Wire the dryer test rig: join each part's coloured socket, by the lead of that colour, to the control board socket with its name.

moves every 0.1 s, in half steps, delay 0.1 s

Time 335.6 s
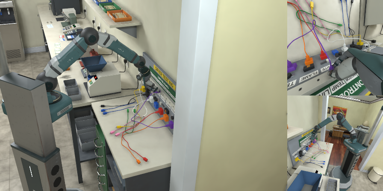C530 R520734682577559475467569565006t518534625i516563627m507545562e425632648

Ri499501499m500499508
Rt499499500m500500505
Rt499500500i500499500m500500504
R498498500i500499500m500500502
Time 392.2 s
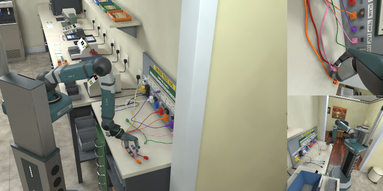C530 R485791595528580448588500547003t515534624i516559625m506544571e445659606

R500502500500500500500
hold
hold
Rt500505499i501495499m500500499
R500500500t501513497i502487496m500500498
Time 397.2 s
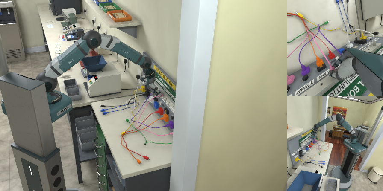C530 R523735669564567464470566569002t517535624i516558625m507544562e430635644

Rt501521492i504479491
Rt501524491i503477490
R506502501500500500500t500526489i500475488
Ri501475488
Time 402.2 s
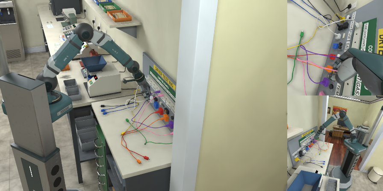C530 R503739662528585455539533586012t516527624i515566626m506543574e420623639

R475526480526546500500
R475524480526546500500
R474524478526546500500
R474524478526546500500
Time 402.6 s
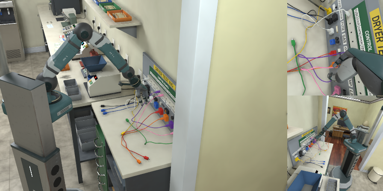C530 R497745658514593465567517572012t516527624i515566626m506543574e419622637

R474524478528546500500
R472524478528546500500
R472524476528544500500
R472526476528544500500
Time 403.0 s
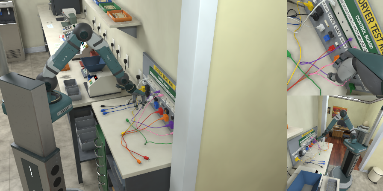C530 R491750654505598482587504548012t516527624i515566626m506543574e419622634

R472526476528544500500
R474526476530544500500
R472526476530544498500
R470526474530544498500
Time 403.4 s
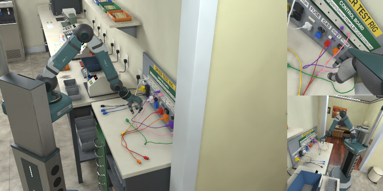C530 R485756650503600503598496517012t516527624i515566626m506543574e422624632

R470526474532542499500
R472526476532542499500
R470528476532542497500
R470528474532542497500
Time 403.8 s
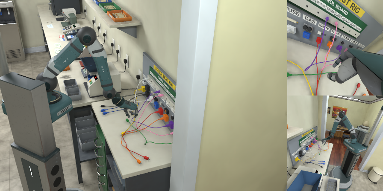C530 R479761646509596525599495484012t516527624i515566626m506543574e426627630

R470528474534540497500
R468528476534540497500
R468528476534540497500
R468530476534540497500
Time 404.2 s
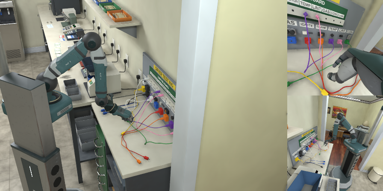C530 R473767641522587544589500455012t516527624i515566626m506543574e433635628

R470530478534536495500
R473530480532534495500
R477536483526528496500
R482542487520520497500
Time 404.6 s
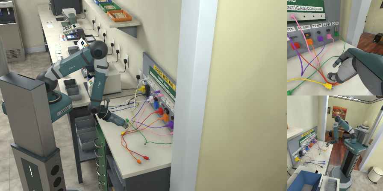C530 R467773638536575556576511436012t516527624i515566626m506543574e441646626

R489542492514514498500
R495534495
R500522498
R500512498
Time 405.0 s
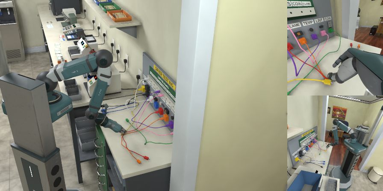C530 R466780637541571558572514432012t516527624i515566626m506543574e445656626

R500506500
R500502500
hold
hold
R505506519496490499500t500496500i500504500
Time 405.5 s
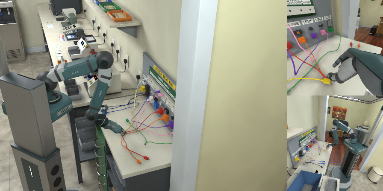C530 R466781637541571558572514432012t516527624i515566626m506543574e446657626

R508512543491480495500
R511518563489474492500
R513522571487470492500
R512526567489472492500t500499500
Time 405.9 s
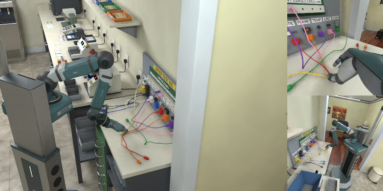C530 R468784646535573558582507443018t515524624i515570626m506544574e446661635

R510528553491478493500
R506528529495488495500
R501526506
R499516490500502500500
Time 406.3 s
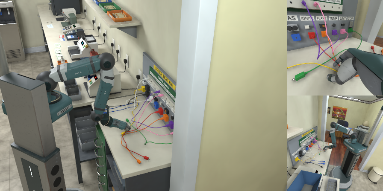C530 R469790655530575558589500454019t515523624i515570626m506544574e447668640

R499506482500506500500
R499502478500506500500t499500500
R496502476500506502500
R494502477500506502500t498500500
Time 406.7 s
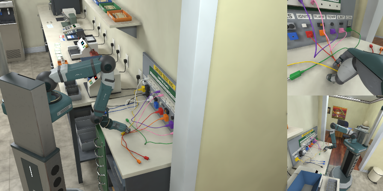C530 R469792652532575558588500452019t516523624i516569626m506544574e447669638

R491502477500506500500
R489502479500506500500i499502499
R487502480
R485502482500504500500t497500501
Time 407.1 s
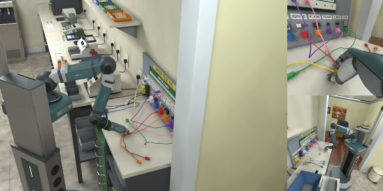C530 R468792648534575556585500448019t516523624i516570625m506544574e448670635

R485502484500504500500t498502500i499500500
R490502489t499511497i501490498m500500498
Rt500521494i503480495m500500497
Ri502481495m500500497
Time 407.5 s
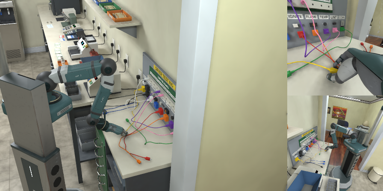C530 R465792645536575556584500446015t517526624i515569624m506544574e449671633

Rt499489502i499509502m500500502
Rt499485503i498513503m500500502
Rt499487503i499511503m500500503
Rt499500501i500500501m499500500
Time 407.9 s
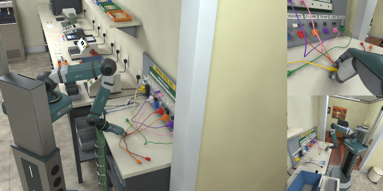C530 R465792645536575555584500446015t516526624i516568625m506544573e449671633

Ri500497500m500500498
R500504500496498503500t499505499i500496499
R502502502491494505500t499504499m500500498
R502500502485488510500m500500498
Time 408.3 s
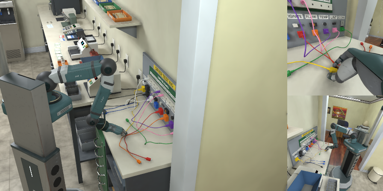C530 R465792645534576555585500447013t517528624i516567625m506543572e448669633

R505500503478482513500
R505498503474478514500
R505498503472474512500
R505500505471470510500
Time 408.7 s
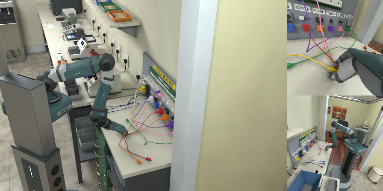C530 R466792645520587545591500459010t517530624i516565624m506544570e446660633

R503500506471470510500
R503500506471468508500
R503500506473466506500
R503500506472466504500
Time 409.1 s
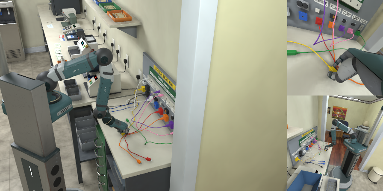C530 R466792645506596528598500481009t518531624i516565624m506543570e443654634

R503500506474466502500
R501500506476466500500
R501500506476466500500
R501500506475464498500
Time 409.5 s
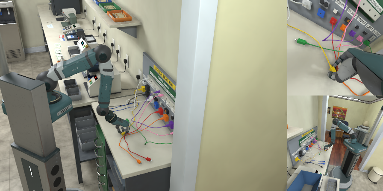C530 R466792646500599510600500506009t517531623i516565625m506543570e442651636

R501500506475464496500
R499502504477464493500
R497502505479466493500
R497502505478466491500
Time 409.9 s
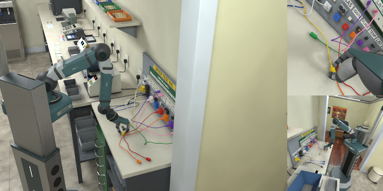C530 R466791646502600494596500529009t516531624i516565625m506543570e441651637

R497502505478466489500
R497504505478466487500
R495504505478466487500
R495504505478466485500
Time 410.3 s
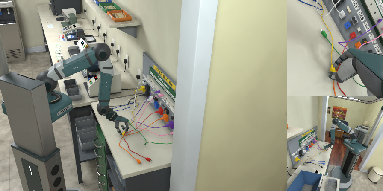C530 R466791646515596478583500555009t516531623i516566625m506543570e441652640

R494504503479468481500
R494506503481470479500
R494506503481470479500
R494506503481474479500
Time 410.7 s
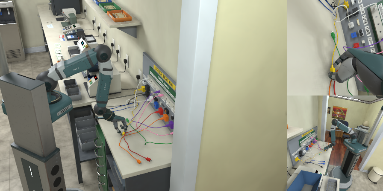C530 R465791646534589469568500573009t515531623i516566625m506543570e442656643

R494506501485478478500
R496504501487482482500
R498504500490488485500
R498504500495492491500
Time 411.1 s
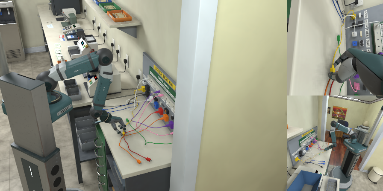C530 R465792646551579466556500583009t515531624i516566625m506543570e444662645

hold
hold
R500494500504504501500
R502488500507508505500t500498501i500501501m500500501
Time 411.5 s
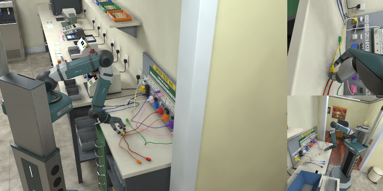C530 R465792646554577466554500584009t515531624i515566625m506543570e444663645

R504488499509510507500t500496501i500502501m500500502
R502492500509510507500t500495501i500503501m500499503
R502494500509510507500t500496500m500500502
R502496500509510507500t500497500m500500502
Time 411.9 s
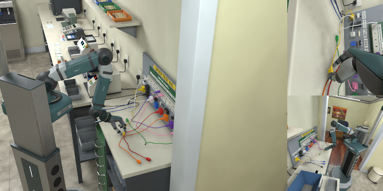C530 R465790646548581467559497581014t515526625i516568626m506543573e443659644

R502496498509510507500
R502496498509510507500
R502498500509510507500
R502498500509510505500
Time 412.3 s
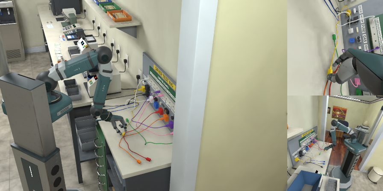C530 R465789646542586469565495575017t515525624i516569626m506543574e442656643

R502498500507508505500
R502498500507508505500
R502498500507510507500
R502498498507510507500
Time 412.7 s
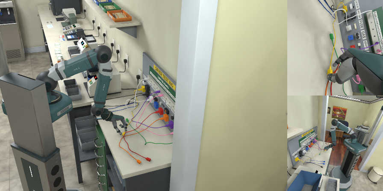C530 R465789646536589472570494571017t515525624i516569626m506543574e442655642

R504496497507508505500
R502498500507508505500
R502498500507508505500
R502498500507508505500
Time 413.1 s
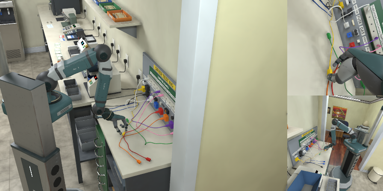C530 R466788646531591474575493566017t515525624i516569626m506543574e442653641

R502498498507508505500
R502500498507508503500
R502500500507508503500
R502498500505508505500
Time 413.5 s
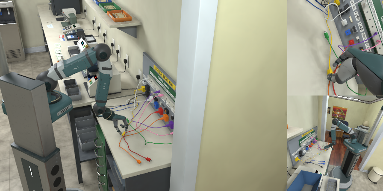C530 R466788646527593476579493561017t515525624i516569626m506543574e441652640

R502498500505508505500
R502498500507508505500
R502498500505508503500
R502498498505508503500
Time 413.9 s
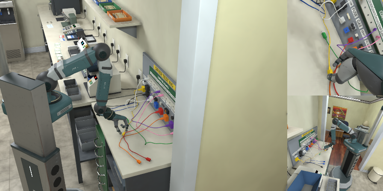C530 R466788646521596480583493555017t515525624i516569626m506543574e441651640

R502500498505508503500
R502500500505508503500
R502498500505508503500
R502498500505506503500
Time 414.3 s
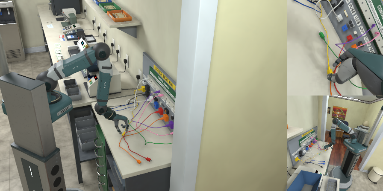C530 R466788646518597482586493550017t515525624i516569626m506543574e441650639

R500500500505506503500
R500500498505508503500
R502498498505508503500
R502498500505506503500
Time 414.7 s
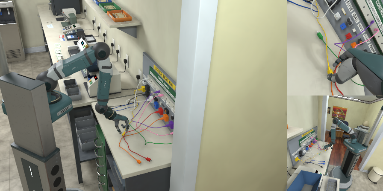C530 R466788646514598485589494545017t515525624i516569626m506543574e440649638

R502500500505506503500
R502500500505508503500
R502498498505508503500
R500498498505506503500
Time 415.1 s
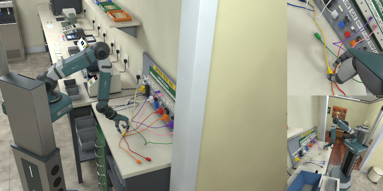C530 R467788646512599487591495541017t515525624i516569626m506543574e440649638

R500500500503506504500
R500500500505506503500
R502500500505506503500
R502500500505506503500
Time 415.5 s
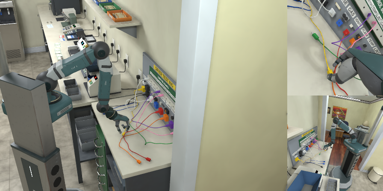C530 R467788646508599490593496536017t515525624i516569626m506543574e440648637

R502498498503506504500
R500498498503506504500
R500498500504506501500
R502500500504506501500
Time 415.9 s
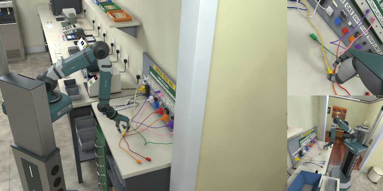C530 R467787645505600493595497532017t515525624i516569626m506543574e440647637

R502500500503506504500
R502500500503506504500
R502498500504506501500
R500498500502506502500
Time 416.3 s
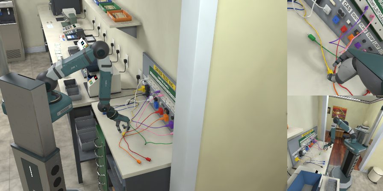C530 R467787646503600495596498528017t515525624i516569626m506543574e439647636

R500500498503504504500
R500500498502506502500
R500500500502506502500
R500500500502504502500
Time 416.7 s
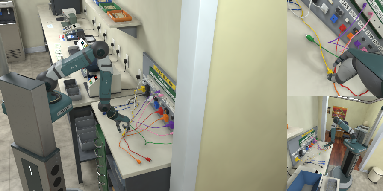C530 R467787645502600497597499524017t515525624i516569626m506543574e439647636

hold
hold
R500498502506508501500t500504499i500496499
R501498504512518502500m500501498
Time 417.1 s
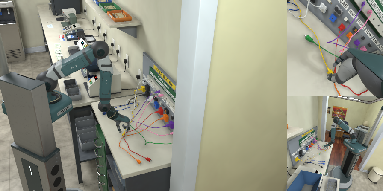C530 R467787645501600498597500523017t515525624i516569626m506543574e439647636

R501498506518524501500t500503499m500501500
R501500506518524501500t500501500m500500499
R499504506518524501500m500500499
R499510506518524501500m500500498
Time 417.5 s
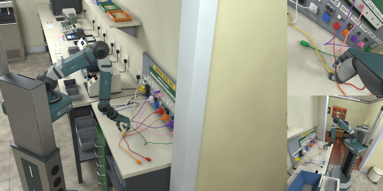C530 R467787647500599512600499505012t515528624i516565625m506544573e440648636

R500518502512516502500m500500498
R499524496504508501500t500499501i499501501m500500502
R498516488502504500500
R497508482500506500500
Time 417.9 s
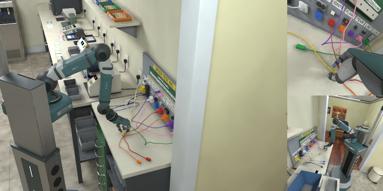C530 R467790648501598519600500495012t515528624i516566625m506544571e442651636

R499502478500506500500
R497502480500504500500m500500501
R498502486i500500499
hold
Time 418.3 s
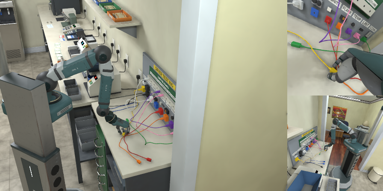C530 R467791644502598519600500491013t516527625i515566626m506544574e443652634

R500502498500500500500
Rt498499499
Rt498505500i500497501
Rt499505500
R500502500i500495500
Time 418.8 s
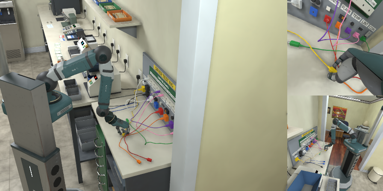C530 R467791643502598519600500491011t516529624i515566626m506544574e443652633

Rt500505500i501493500
R500504500t500505500i501493500
Ri501493500
Rt499502499i500496499
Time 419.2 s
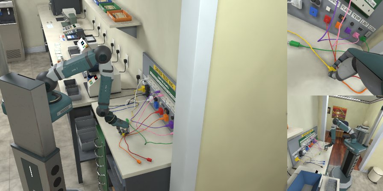C530 R467791643502598519600500491004t516533625i516560626m506544574e443652633

Rt500508498i501491497m500500498
Rt500509498i501491497m500500497
R500502502496494501500m500500497
R501502504490486500500m500500497
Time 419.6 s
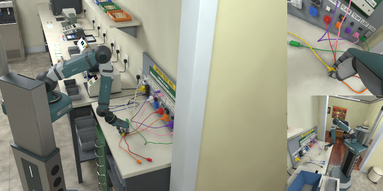C530 R467791643501598518600500492003t516533625i516558626m507544572e443652633

R503502506484478498500m500500497
R503502508480470499500
R502502512477466497500m500500497
R502502514477464497500
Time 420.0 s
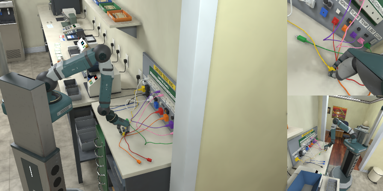C530 R467791644500600507600500509003t516533625i516558626m507544569e442651634

R500502514475462496500
R500502514475460494500
R500504516476460491500
R501504518478462489500
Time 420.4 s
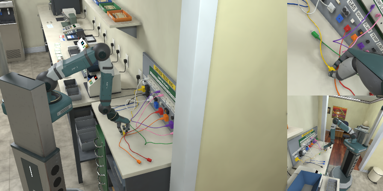C530 R467791646505599488592500539003t515533625i516558626m507544567e441650638

R501504518478462487500
R498504516478462487500
R499506518478464485500
R499506518479464483500
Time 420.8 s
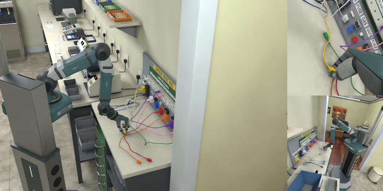C530 R468791648518596477580500560003t514533625i516558626m507544567e441651641

R499506520479464481500
R499506520481466479500
R499506520483468478500
R499506518485472480500
